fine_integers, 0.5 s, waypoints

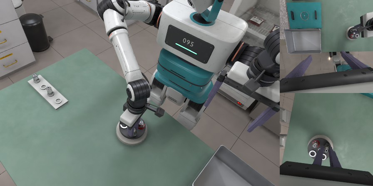R 481 -3 78, 0 0 -100, 100 6 0, 22. L 373 260 333, 0 0 -100, 0 -100 0, 128. Base. Camera 830 198 824, -55 -31 -78, -59 80 10
48099,-305,7816,21539,22841,10,2223,37255,25967,33285,31415,4,-5,12800,0,0,0

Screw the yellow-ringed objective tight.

48085,-314,7906,21567,22816,1,4085,37233,25962,33300,31413,6,1,12800,-24,0,1
